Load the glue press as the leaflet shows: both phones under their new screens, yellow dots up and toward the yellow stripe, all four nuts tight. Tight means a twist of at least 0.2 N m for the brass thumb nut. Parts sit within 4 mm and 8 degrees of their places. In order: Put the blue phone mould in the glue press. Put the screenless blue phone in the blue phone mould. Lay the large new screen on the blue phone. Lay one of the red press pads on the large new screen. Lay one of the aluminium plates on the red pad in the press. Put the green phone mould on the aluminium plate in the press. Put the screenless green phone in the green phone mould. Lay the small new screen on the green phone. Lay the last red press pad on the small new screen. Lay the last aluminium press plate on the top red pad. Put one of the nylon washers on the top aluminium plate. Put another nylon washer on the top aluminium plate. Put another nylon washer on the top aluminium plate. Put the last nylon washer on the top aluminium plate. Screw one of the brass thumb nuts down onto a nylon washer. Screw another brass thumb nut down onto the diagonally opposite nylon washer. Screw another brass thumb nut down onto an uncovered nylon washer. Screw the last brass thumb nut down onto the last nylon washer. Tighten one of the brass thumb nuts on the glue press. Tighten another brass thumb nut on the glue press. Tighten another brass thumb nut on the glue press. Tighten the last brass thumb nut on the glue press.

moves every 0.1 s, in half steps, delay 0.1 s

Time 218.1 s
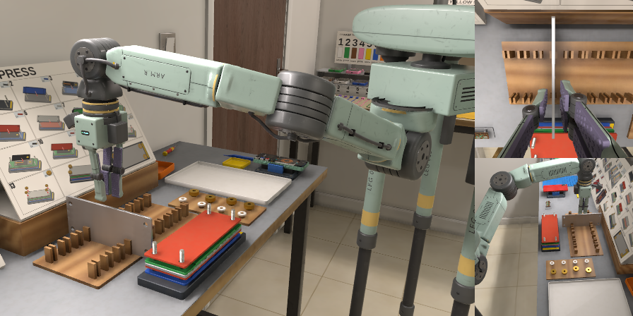C518 R439581451500600500545500589018e525533425

R500532500
R501538498
R501534498
R500524500
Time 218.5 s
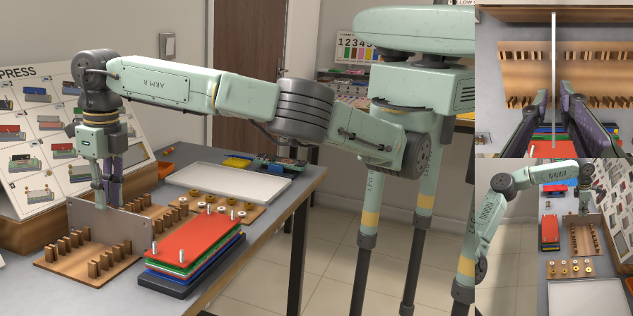C518 R439587450500600500545500589018e525536423

R499512502
hold
R500500500
R500500500500500500482
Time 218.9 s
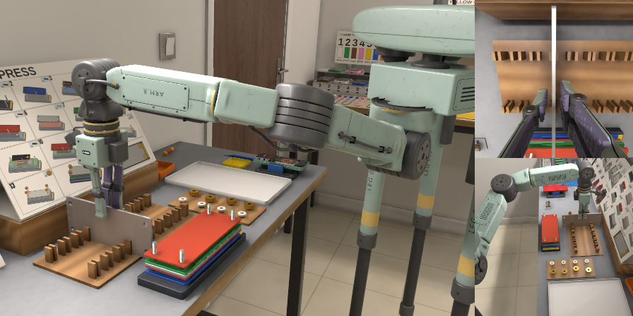C518 R439590450500600500545500589018e525537423

hold
hold
hold
hold
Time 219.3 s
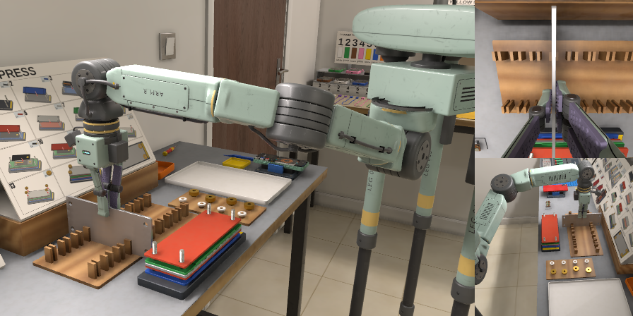C518 R439590450500600500545500589005e525537423

hold
hold
hold
hold
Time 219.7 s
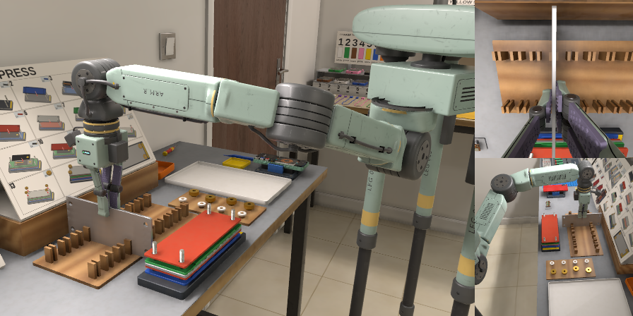C518 R439590450500600500545500589005e525537423

hold
R500490500
R500478500
R500464500
R501454498
R510444495503500505500
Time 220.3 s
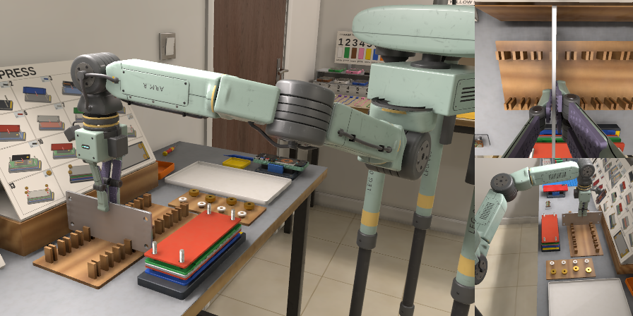C518 R439586450500600500545500589005e525535424

R523438489506500513500
R544430477513500525500e576494433
R561422468518500534500e611508409
R570428462524496536500
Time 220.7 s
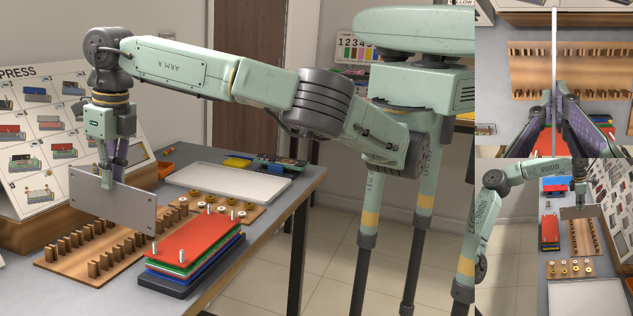C518 R444574448491599505546500589005e534531418

R570440469531492532500
R562466479539484522500
R556484485547476512500
R550496489549472506500e584556459
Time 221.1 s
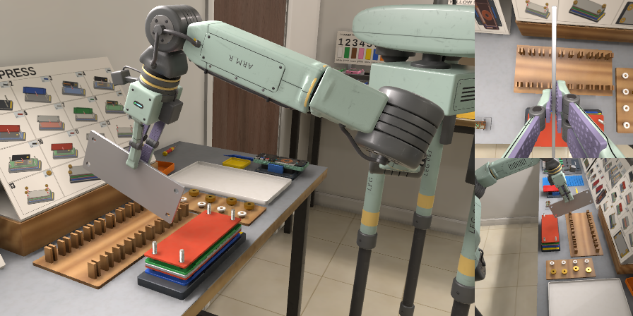C518 R458562442467592523540492591005e559537401

R550498489549472506500e590554465
R552504490551472507500e595566469
R550510489551472507500
R546520490551472507500
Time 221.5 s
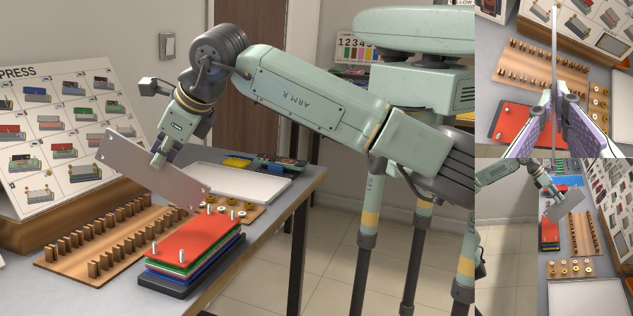C518 R468562440455577545523461589005e577549393

R546524490551474507500
R547528491551472507500
R545528492549474506500
R545532492549474506500
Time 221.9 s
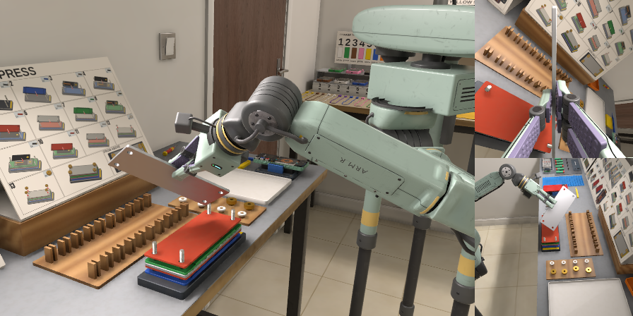C518 R478566438441556559508432573005e597568391

R542534493549474506500
R542536495549472506500
R539540496549472506500
R533546496547474505500
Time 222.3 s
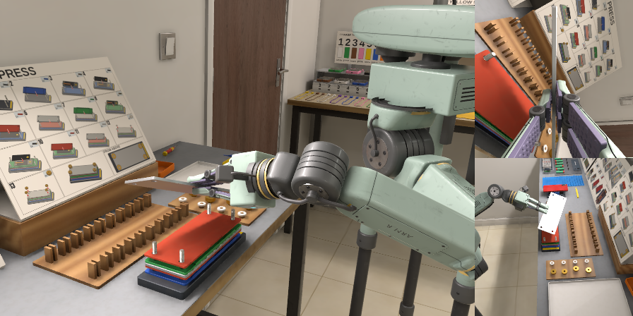C518 R487574436427531561500411545005e615590398

R524548498542478506500
R513554500538480506500
R505556504532482505500
R503550505527486503500
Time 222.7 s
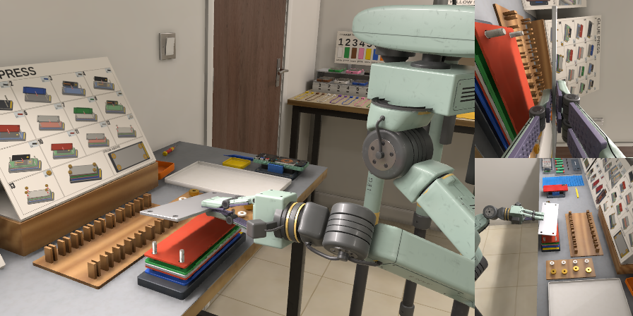C518 R492584436415509552499401515005e628611413

R501534503518490502500
R501518503510496501500
hold
R500500500500500500500
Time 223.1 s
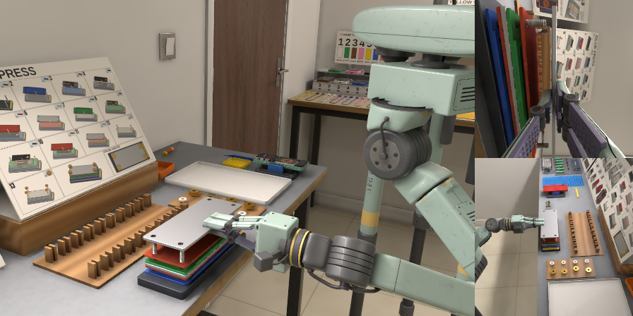C518 R493592436411500546500400500005e632620423

R500498500
hold
hold
R500500500
R500504500502498501500
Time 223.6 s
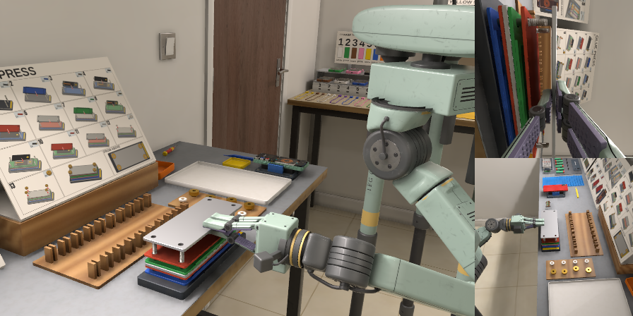C518 R493592436411500546500400500005e632620423

R500508500
R500508500
R500508500497500495500
R500508500491500484500
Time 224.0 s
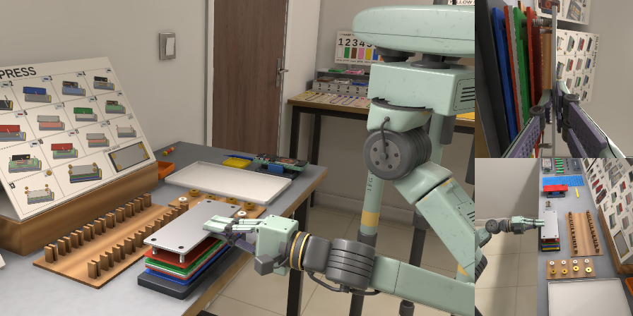C518 R493593436411500545500400499005e632620424

R500504500490500480500
R500500500494500487500
hold
hold
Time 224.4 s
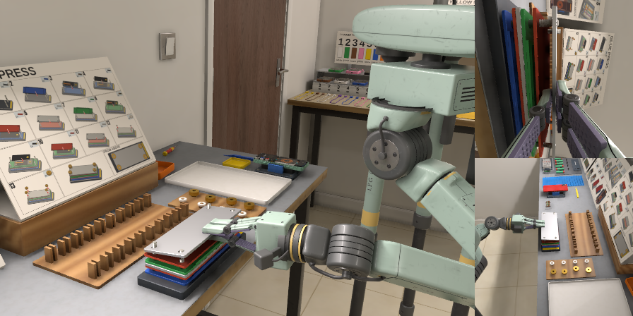C518 R493595436412512545489401505005e634609416

R500500500499500502514
R500500500499500502503
R502500501
R510500497
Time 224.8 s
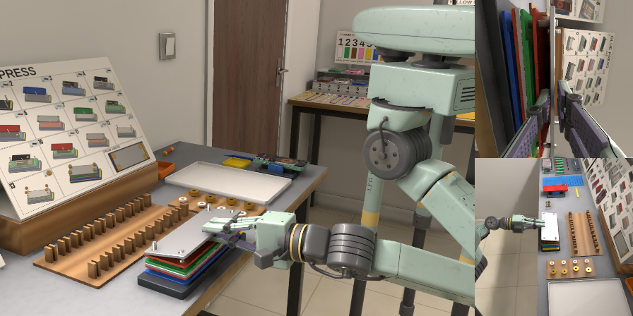C518 R493594436411512545489401506012e634609417

R520496490501500498540
R531492483496500492540
R538488481492502485540e529456495
R538482481485502470540e525404468
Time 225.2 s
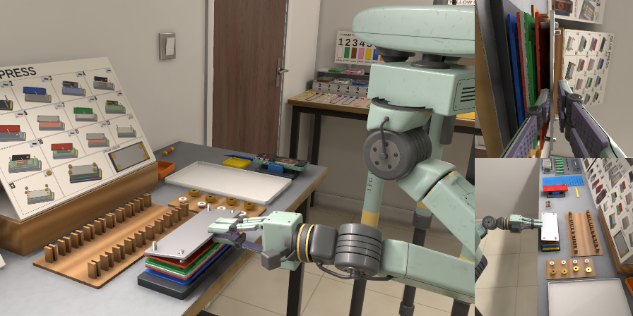C518 R496594435412514545487401506014e637608418

R528480486479502457540e512352445
R508478496474500451540
R490478505473500449540
R480480510473500449540
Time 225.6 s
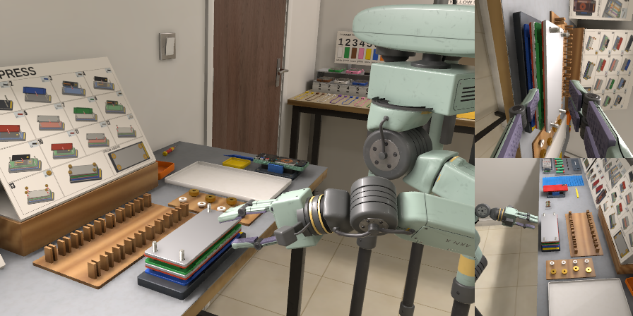C518 R502590432420544541461410520047e640580409

R475480511473500449540
R472482514473500449535
R470484515473500449500e372366491
R466496520473500449500e355418487
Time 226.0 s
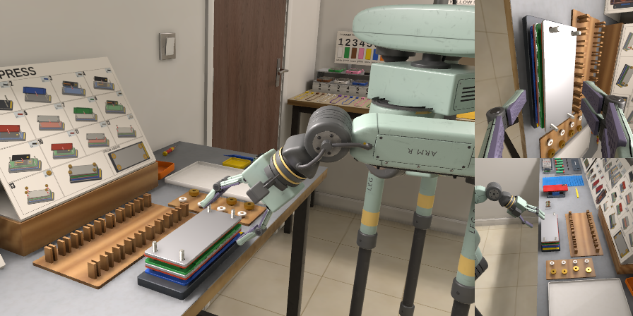C518 R497586434443577529431436535083e621541401

R461506521475500449500e341462484
R457512521473500449500e326486490
R455514521473500449500e320502501
R464514519478500459500e351512511
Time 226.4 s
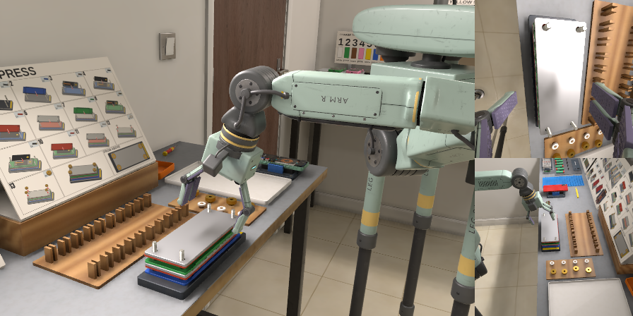C518 R489586438477596513414473544100e588530398

R474510514483500469500e390516513
R487506506491500484500e442512510
Re478506503
R500502500
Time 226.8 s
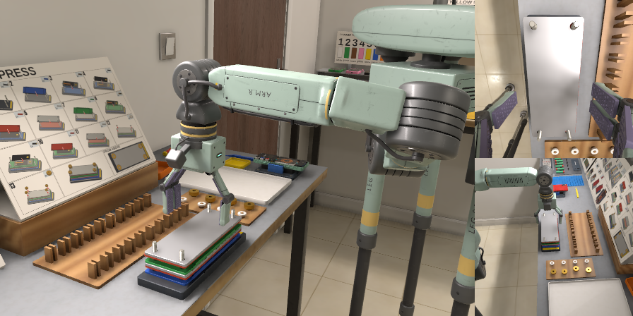C518 R483588441500600501411499546100e564532401

R500502500500500500500
hold
hold
R500508500
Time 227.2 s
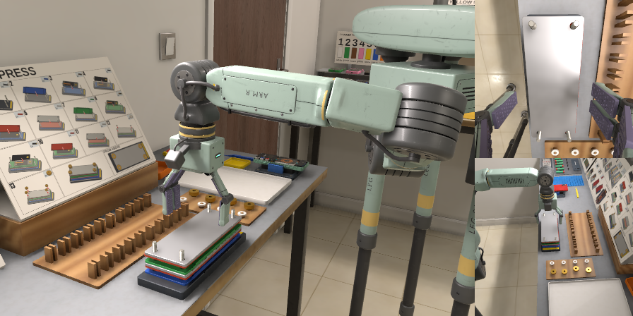C518 R483588441500600500411500546100e564533401

R500520500
R500530500
R500534500
R500528500
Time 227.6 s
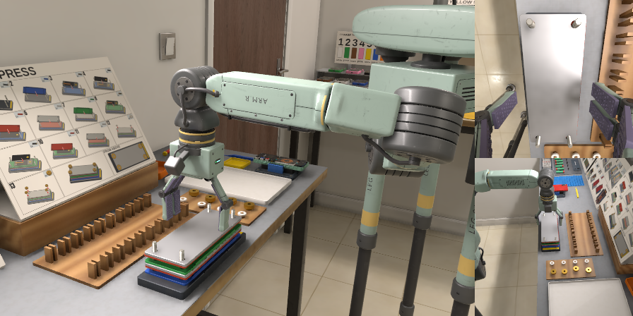C518 R483592441500600500411500546100e564534400

R500518500
hold
hold
R500500500500500500483
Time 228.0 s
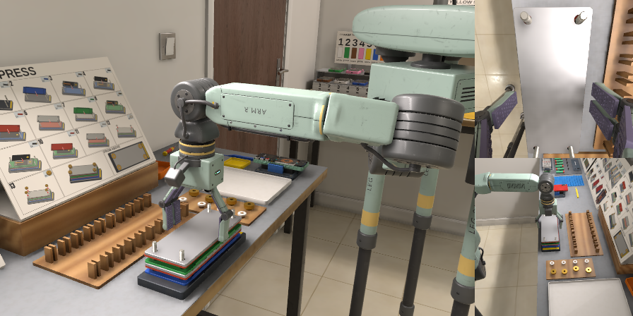C518 R483596441500600500411500546100e564536399

hold
hold
hold
hold
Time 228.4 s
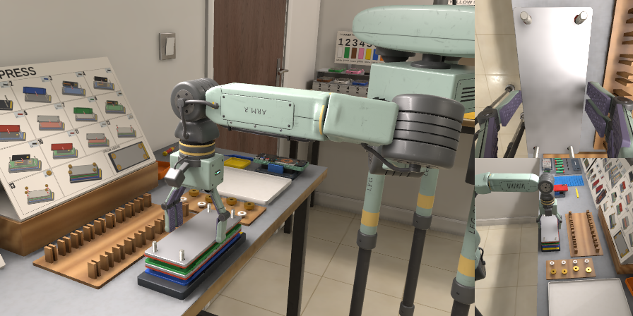C518 R483596441500600500411500546086e564536399

hold
R500500500500500500496
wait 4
R500500500500500500514
R500500500500500500507
hold
hold
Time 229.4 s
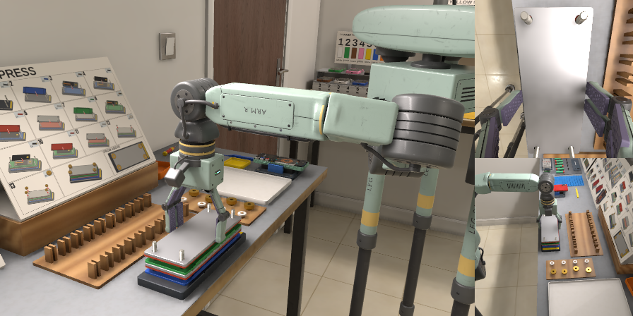C518 R483596441500600500411500546090e563536399

R500496500500500500507
R500490500
R500478500
R500468500
